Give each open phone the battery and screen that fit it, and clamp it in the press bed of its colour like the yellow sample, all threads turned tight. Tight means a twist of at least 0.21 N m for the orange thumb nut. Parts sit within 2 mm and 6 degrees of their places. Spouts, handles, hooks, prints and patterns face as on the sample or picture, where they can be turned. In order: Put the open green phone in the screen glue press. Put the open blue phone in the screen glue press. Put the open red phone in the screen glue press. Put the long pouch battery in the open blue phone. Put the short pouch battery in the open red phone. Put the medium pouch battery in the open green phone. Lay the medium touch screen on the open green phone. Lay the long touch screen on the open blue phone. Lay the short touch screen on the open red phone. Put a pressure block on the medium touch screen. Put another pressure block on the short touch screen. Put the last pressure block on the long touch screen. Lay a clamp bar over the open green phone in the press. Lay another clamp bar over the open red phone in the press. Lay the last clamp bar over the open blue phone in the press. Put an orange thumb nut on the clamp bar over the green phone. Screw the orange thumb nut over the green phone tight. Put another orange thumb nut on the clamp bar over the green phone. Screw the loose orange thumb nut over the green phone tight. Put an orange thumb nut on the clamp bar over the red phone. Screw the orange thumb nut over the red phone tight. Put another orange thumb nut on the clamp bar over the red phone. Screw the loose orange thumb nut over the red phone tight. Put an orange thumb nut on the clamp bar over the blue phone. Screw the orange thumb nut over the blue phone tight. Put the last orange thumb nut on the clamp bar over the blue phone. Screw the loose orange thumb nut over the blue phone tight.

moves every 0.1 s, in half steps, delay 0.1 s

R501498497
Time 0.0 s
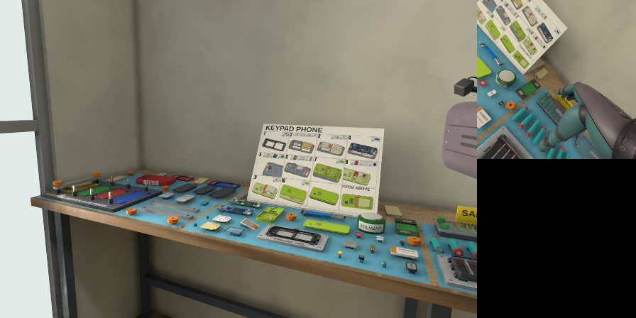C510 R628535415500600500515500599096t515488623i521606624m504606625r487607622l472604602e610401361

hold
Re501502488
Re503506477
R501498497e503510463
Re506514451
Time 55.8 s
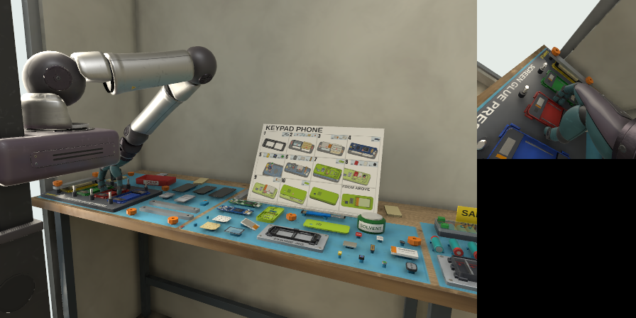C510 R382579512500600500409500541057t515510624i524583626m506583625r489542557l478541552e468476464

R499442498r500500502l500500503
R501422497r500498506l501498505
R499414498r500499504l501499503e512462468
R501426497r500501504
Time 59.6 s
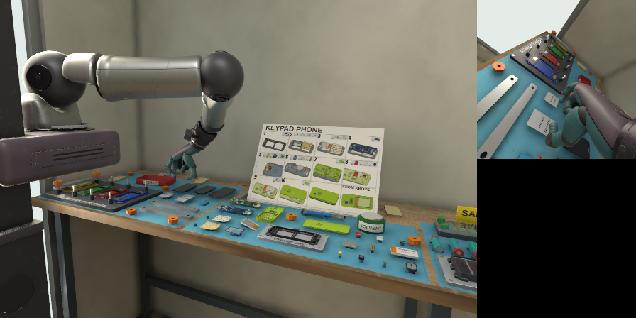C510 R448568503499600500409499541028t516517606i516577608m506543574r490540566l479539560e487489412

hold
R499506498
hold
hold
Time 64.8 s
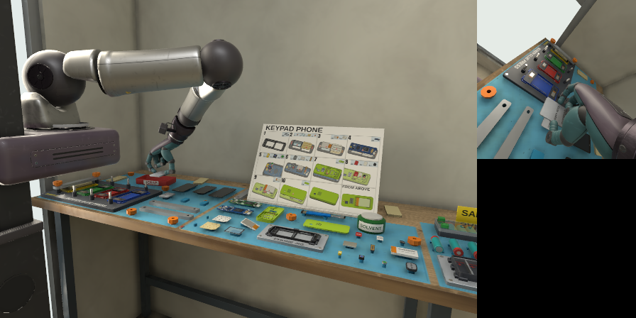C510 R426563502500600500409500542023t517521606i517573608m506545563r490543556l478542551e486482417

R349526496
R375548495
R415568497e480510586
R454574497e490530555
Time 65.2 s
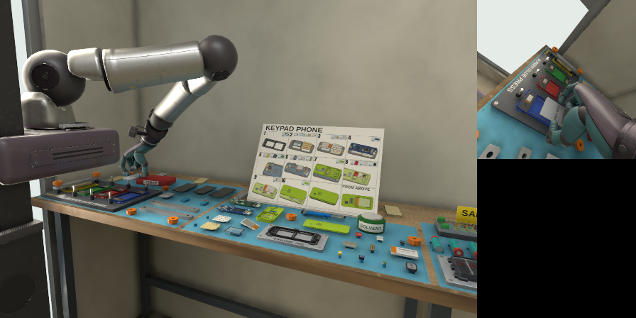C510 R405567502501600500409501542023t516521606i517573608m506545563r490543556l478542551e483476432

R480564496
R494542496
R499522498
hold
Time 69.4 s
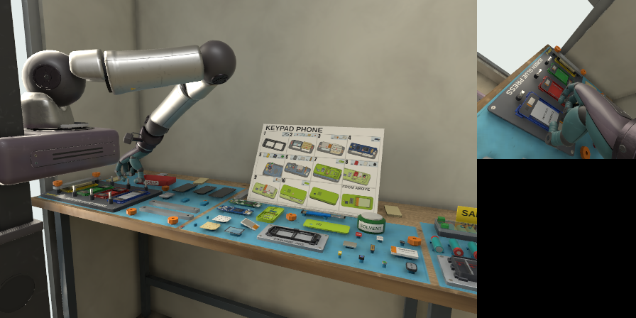C510 R404569503500600500409500541025t517519606i517575608m506543570r490540561l479540555e482477435

R628486534r500500502e517544442
R628512534r500500502l500500502e513554457
R605532527500498500500
R574544519r500499501l500500502
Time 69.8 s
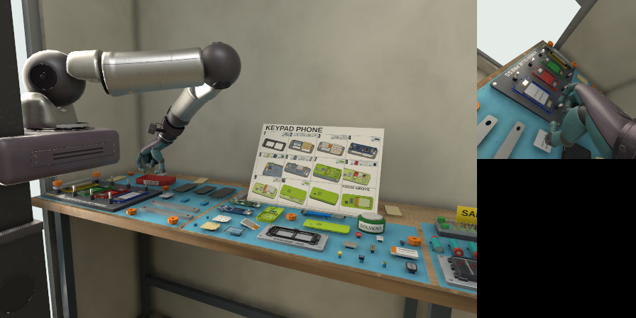C510 R422564508500600500409500541025t517519606i517575608m506544574r490541565l478540558e485482425

R542542510
R520534504
R507520501
hold
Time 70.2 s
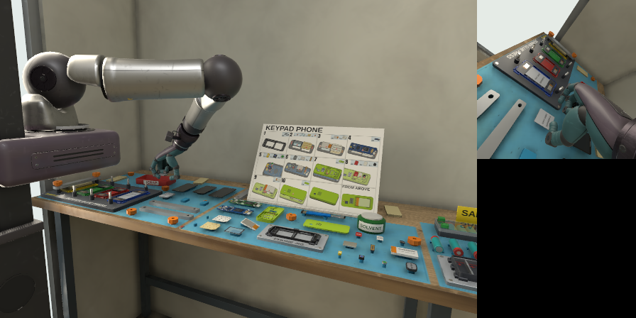C510 R431570510500600500408500540025t517519606i517575608m506544574r490540566l478540559e486489424

hold
hold
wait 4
R499508498500502500500t500502500i500498500l501500500
R499520498t500504499i500496499m500500498r500501498l501500498
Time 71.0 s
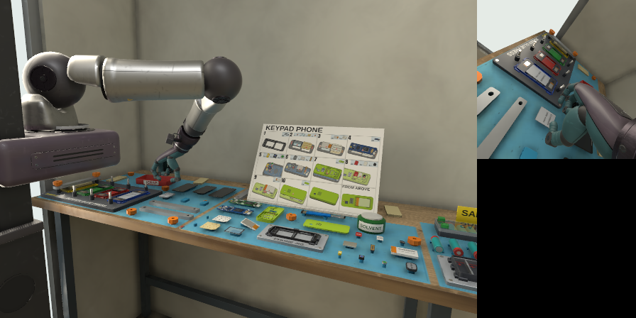C510 R432571510500600500408500540025t517519606i517575608m506544574r490540566l478540559e486489424

R499542498t500501500i500499500m500499500r500501500l501500500
R499560498500502500500m500500501r500500501
R499562498
R499554498e498536505
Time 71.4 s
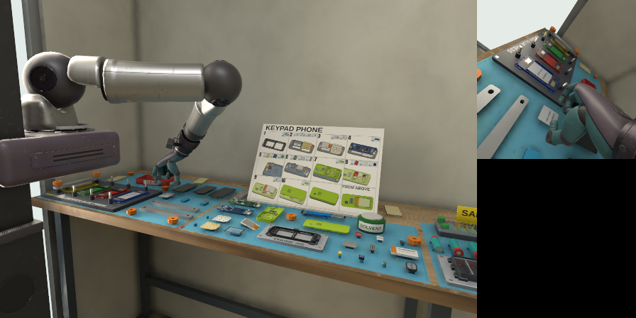C510 R432576510500600500409500541022t517521606i517573607m506543574r490541566l479540559e486492425

R497538499
R499526498
hold
hold
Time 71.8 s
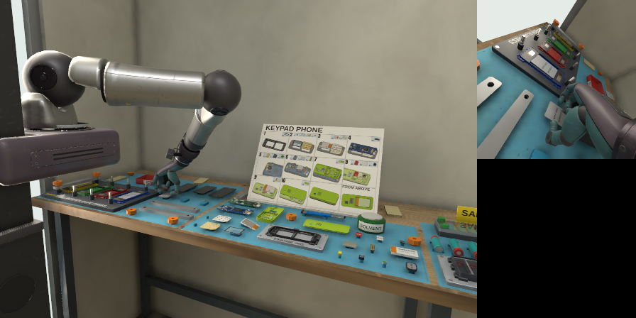C510 R432584510500600500409500541023t517520606i517573608m506544575r490540566l479540559e485496426

hold
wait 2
Rt500505500i500495500
hold
Ri500495500
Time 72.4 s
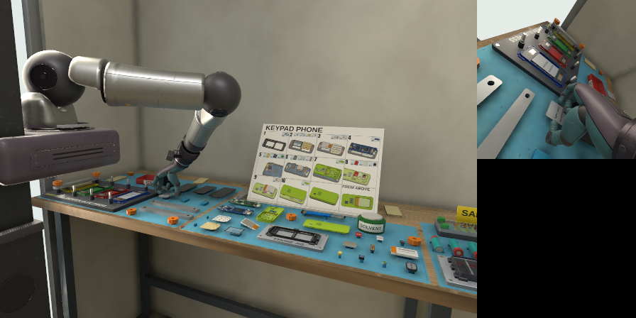C510 R432584510500600500409500541022t517521606i517572608m506544575r490540566l479540559e485497426

Rt500498500i500499500
Rt500500499i500497499m500500499r500500499
Rt501503498i501495498m500500497r500500497l500500497
Rt501506499i501494498
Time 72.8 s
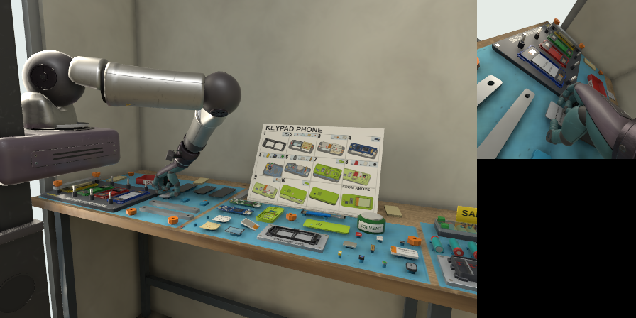C510 R432584510500600500409500541019t517522607i517569608m506544574r490540566l479540559e485497426

Rm500500497r500500497
R498496501m500500497r500500497l501500498
R498492501t500506498m500500497r500500497l501501498
R497482499m500500497r500500497l500500498
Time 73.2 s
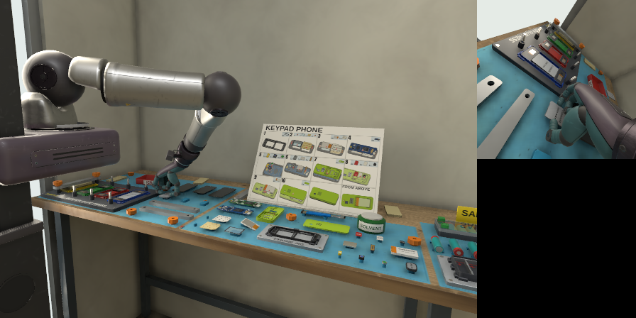C510 R432584510500600500409500541018t517523607i517569608m506544570r490540562l479540556e485497426

R499470498m500500497r500500497l500500498
R497448497
R490426498m500500497r500501498l500501498
R471408500e501446497
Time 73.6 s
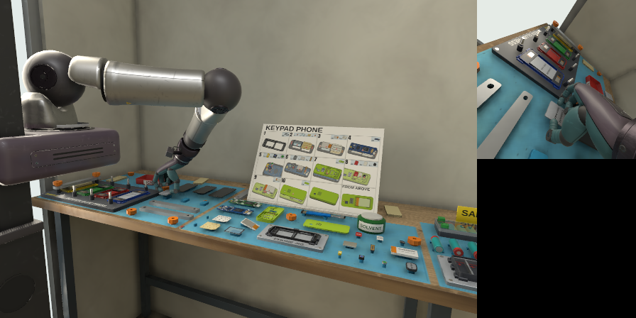C510 R432581510500600500409500542018t517523607i517569608m506544567r490540559l479540554e485494426

R445402499m500500497r500501498l500501498
R414414499
R387440498
R368464499t499506498m500501499r499502499l500501499
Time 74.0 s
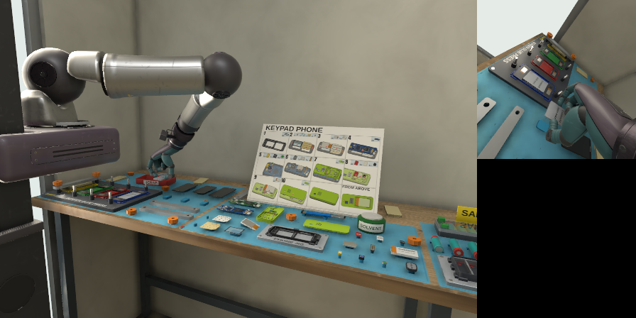C510 R426567510500600500409500542018t517523607i517569608m506544563r491541557l478541551e485485426

R359482498e469452587
R357494499e461452597
R356500497e449454606
R361514499e440456615
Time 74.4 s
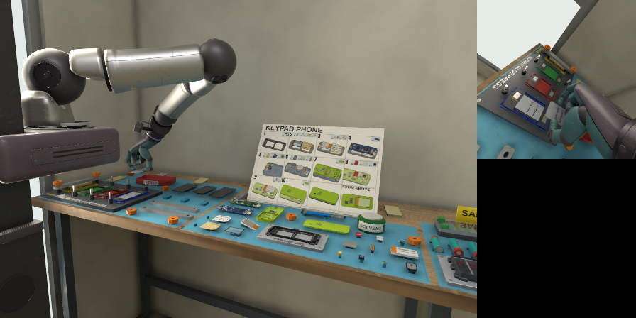C510 R405563511500600500409500541019t516523607i517569608m506545562r490543556l478542551e481476438

R371538497e433466618
R398558498e435484609
R435570497e451506581
R468566497
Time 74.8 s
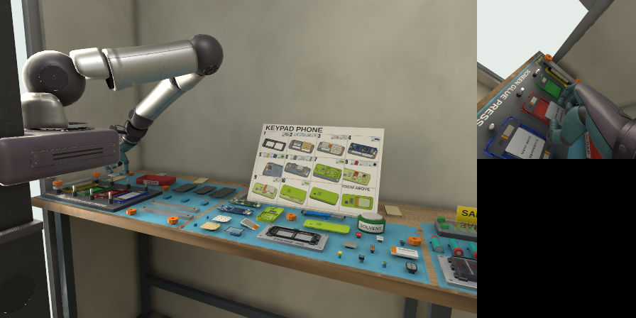C510 R385567511500600500409500541019t516523607i517569608m506545562r490543556l478542551e472470456

R489554496
R498536496
hold
hold
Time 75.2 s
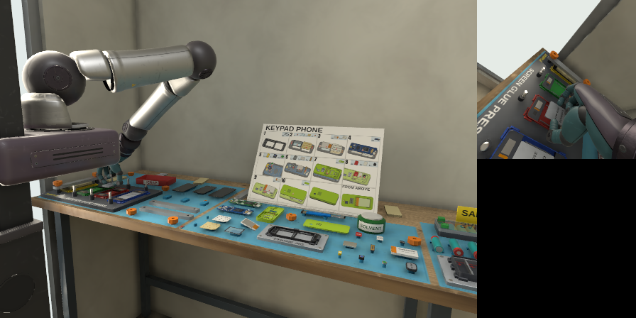C510 R381576511500600500409500542019t516523607i517569608m506545562r490543556l478542551e468473463

hold
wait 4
R502498499
hold
hold
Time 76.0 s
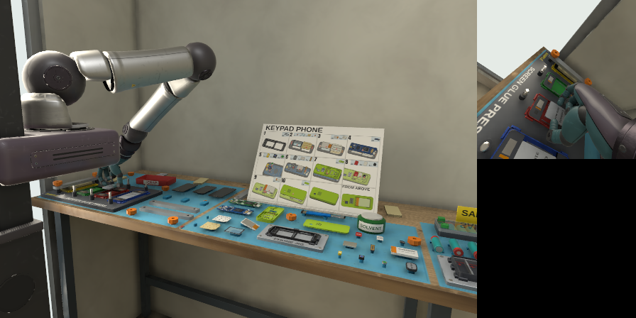C510 R382577511500600500409500541019t516523607i517569608m506545562r490543556l478542551e468474463

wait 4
R499506498500502500500
R499512498500504500500
R499520498500506500500
R499522498
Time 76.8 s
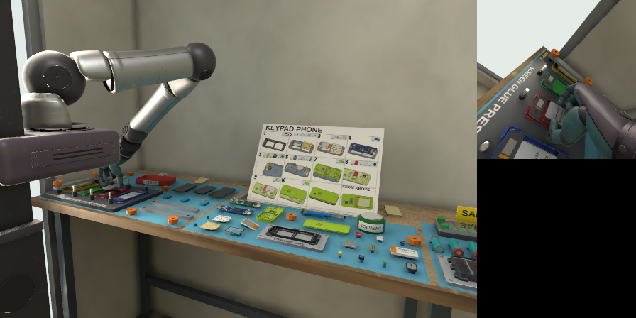C510 R382578511500600500409500542019t516523607i517569608m506545562r490543556l478542551e468474464

R499522498
R499516498
hold
hold
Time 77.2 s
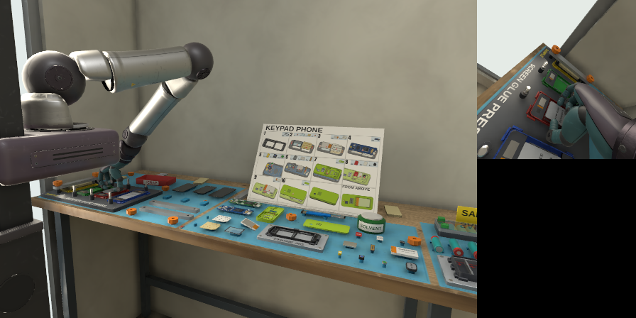C510 R382581511500600500410500544019t516523607i517569608m506545562r490543556l478542551e466473466

hold
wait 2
Rt500503499i500497499
Rt500500499i500499500
Rt500498500i500502500
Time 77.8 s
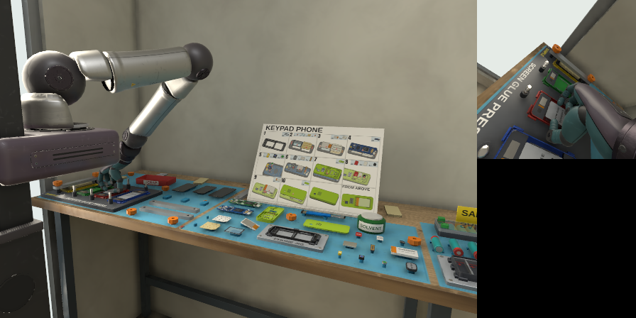C510 R382582511500600500410500544019t516523607i517569608m506545562r490543556l478542551e465473466

hold
Ri500503500m500500501
Rm500499503r500499502l500499501
Rm500499503
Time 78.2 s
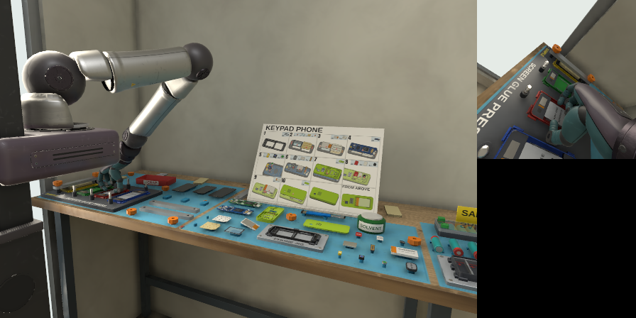C510 R382582511500600500410500544021t516521607i517571608m506545563r490543556l478542551e465473466

Rl500499501
Rr500500501l501500501
Rr500500501l501500501
hold
Rl500500501
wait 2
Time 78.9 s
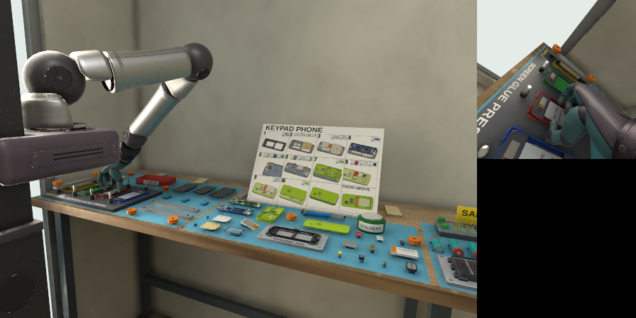C510 R382582511500600500410500544022t516521607i517572608m506544565r490542559l478541553e465473466

R499490498
R499476498
R499446498t500501500m500500502r500499502l500499501
R501420497m500500505r500498503l500500502
R501404497t500501499m500500506r500498503l501498505e521458455
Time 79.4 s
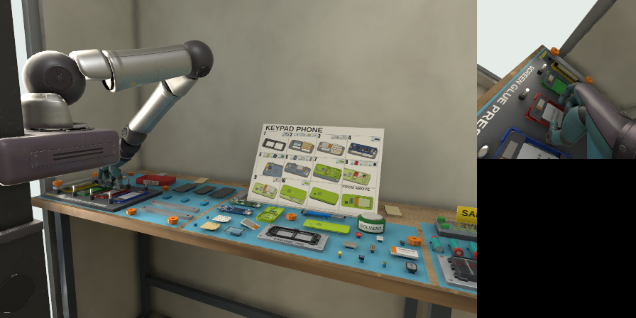C510 R381578511500600500410500544021t516521607i517572608m506544567r490541560l478541554e466472465

R500404496m500500505r500499503l501499504e520464456
R501430497m500500504l501499503
Rr500500502l500500502
Rr500500502
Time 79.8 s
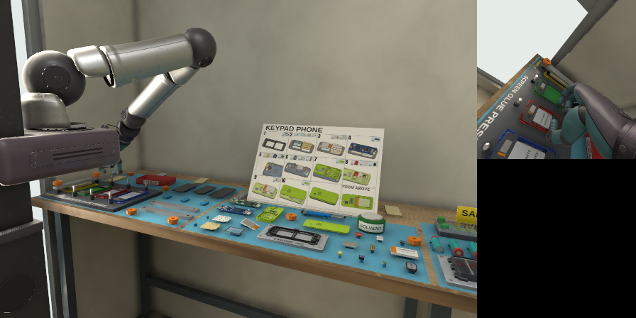C510 R382565511500600500410500544020t516522606i517572608m506544573r490539563l479539558e468466459

R499494498
Rr500501501
Rr500501501
hold
Rt501498504i500503505m500500504
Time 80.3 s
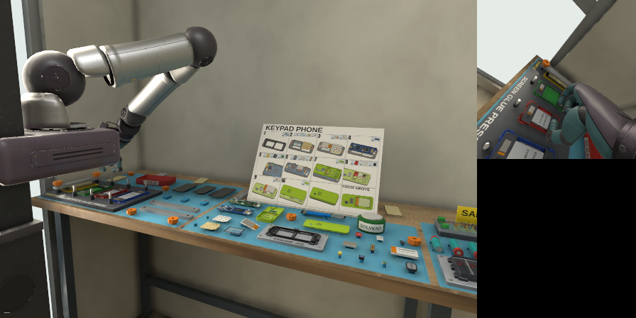C510 R382563511500600500410500544020t516522606i517572608m506544574r490540566l478539559e469465458

Rt501489513i501514514m499501520
Rt501478517i501526516m498522542
Rt500471512i505524510m500555544
Rt500477504i506517502m501553528
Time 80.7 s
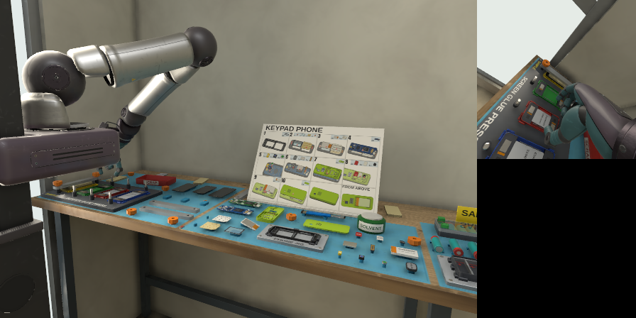C510 R382563511500600500410500544054t518505622i517595625m505554609r490540566l478539559e469465458

Rt498488499i505507499m502539508
Rt498496499m501517500
hold
Rt499505501i500495501m500495499
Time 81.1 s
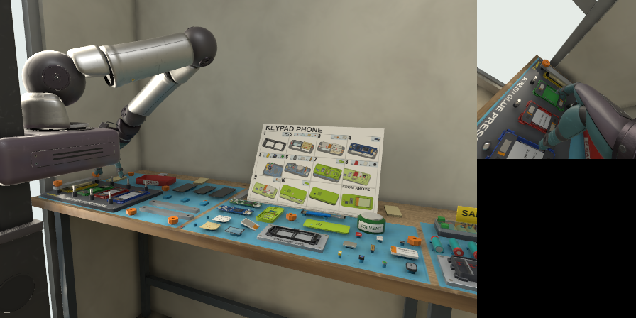C510 R382563511500600500410500544096t516488623i523605624m506605626r490540566l478539559e469465458

R501494502500502500500t499512501i500486501m500489499
R503490512500506500500t499514501i500486501m500489500
R508490538500516500500t500512500i500489500m500488500
R516494565500526500500t500511500i500490500m500488500
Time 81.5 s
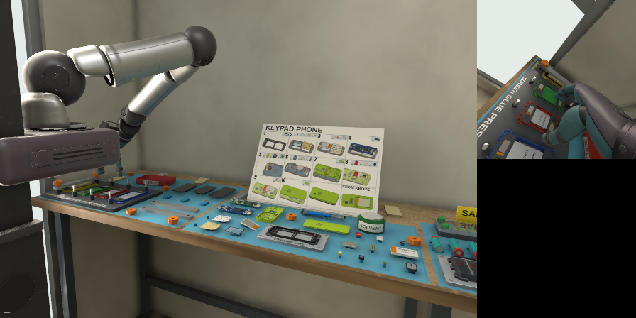C510 R382563512500600500411500545076t515501625i523591626m506594625r490540566l478539559e469465458

R524498597502538499500t500506500i500497500m500493500
R530498618502548499500t500506500i500499500m500499500e443458548
R531498631502558499500i500496500m500496500e421444558
R533498636500564500500t500503500i500496500e398434566
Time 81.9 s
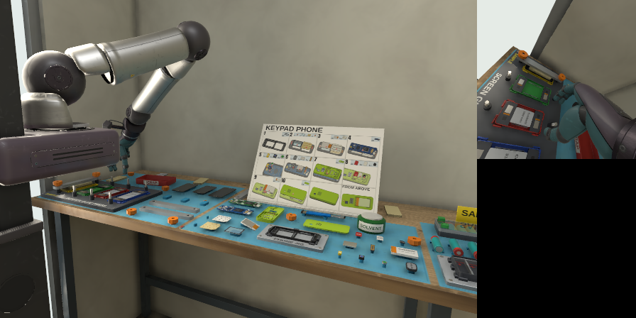C510 R385563526500600500422500562060t515510625i523586626m506586625r490540566l478539559e464460462

R532498639500568500500t500502500i500496500e372424571
R533496641502570499500t500504500i500500499e349426573
R533494641504570498500t500499500e337438572
R534490643504572498500t500499500i501500500e337458567
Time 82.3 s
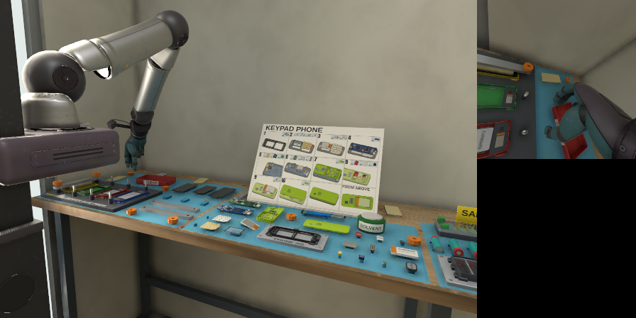C510 R390563547500600498448501585053t515514624i523582625m506582625r490540566l478539559e448451473

R536488642504572500500t500499500e353484563
R534490643504570500500e375512559
R536492642504568498500i500499500e402538555
R535496640502566499500e425562556
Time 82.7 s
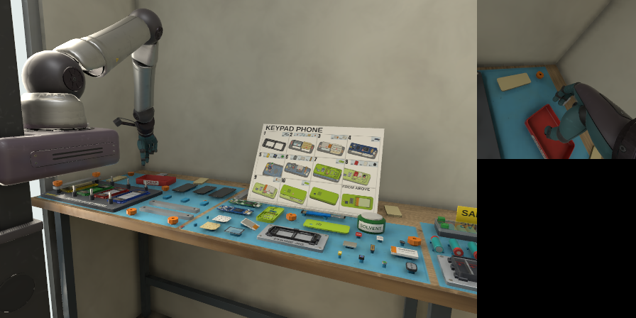C510 R396563569500600500483500598054t515512624i524581625m506582625r490540566l478539559e426447483

R534504638502562499500
R533514630502556499500
R527526604500542500500
R521534574499530498500
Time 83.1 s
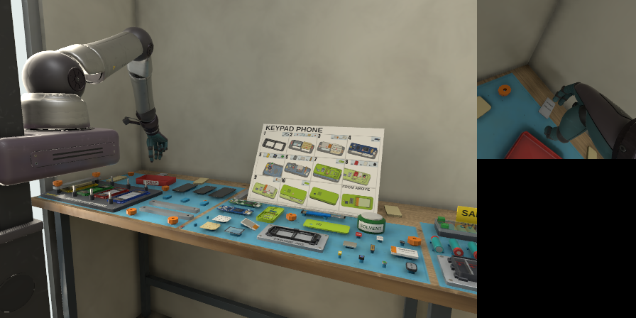C510 R401563590500600500515500599053t515512624i524581625m506582625r490540566l478539559e416457491

R515534542
R507528521
R505518506502504499500
hold
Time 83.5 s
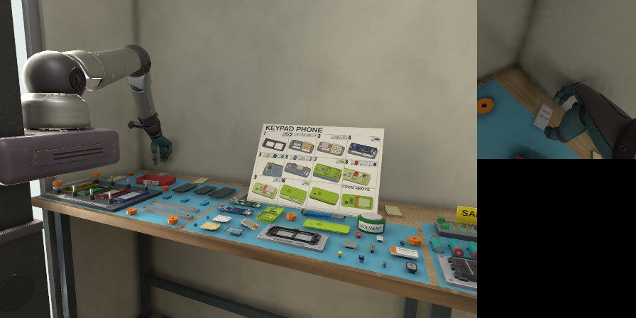C510 R403568598500600499524501597053t515512624i524581625m506581625r490540566l478539559e413469496

hold
hold
hold
hold
hold
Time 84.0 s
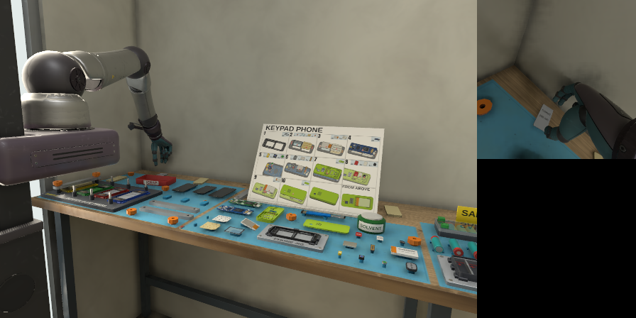C510 R403569598500600500525500597053t515512624i524581625m506581625r490540566l478539559e412470496

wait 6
R502506499
R503518501
R503540503
R504558505
R503560503
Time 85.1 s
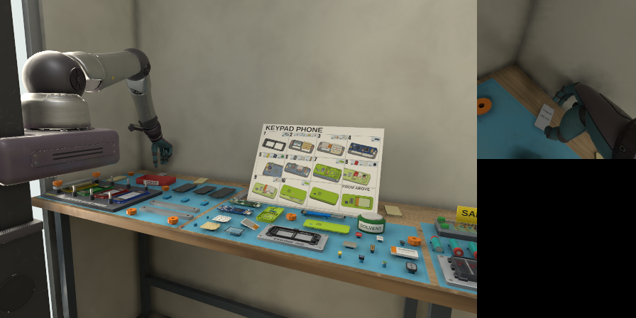C510 R403572599500600500525500597053t515512624i524581625m506581625r490540566l478539559e412473497

R503554501
R502536499
R501524497
R501512497
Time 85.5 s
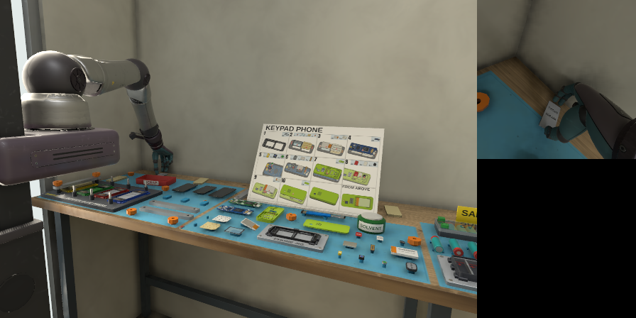C510 R403580599500600500525500597053t515512624i524581625m506581625r490540566l478539559e411480498

hold
hold
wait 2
Ri500495500m500495500
hold
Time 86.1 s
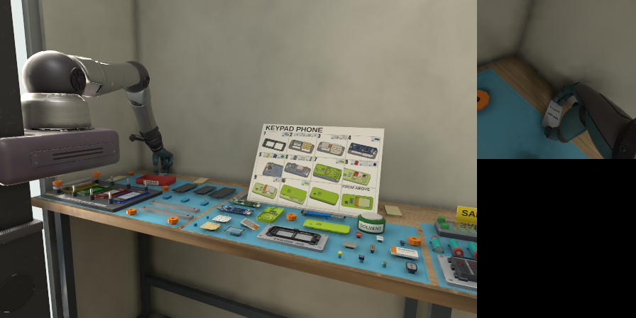C510 R403582599500600500525500597053t515512624i524581625m506581625r490540566l478539559e411481498

Ri500495500m500495500
Ri500495500m500495500
Ri500495500m500495500
Ri500495500m500495500
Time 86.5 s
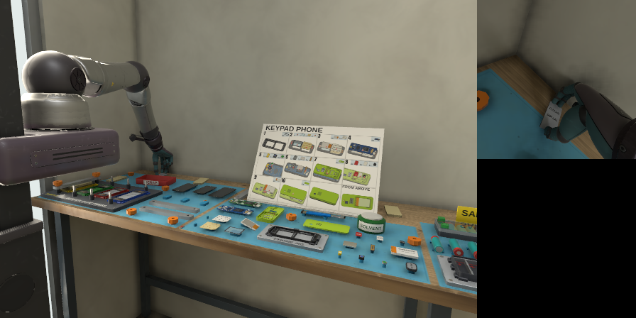C510 R403582599500600500525500597048t515512624i524575625m506575625r490540566l478539559e411481498

Ri500495500m500495500
Ri500495500m500499500
Rt500501500i500494500
Ri499494500m500501500
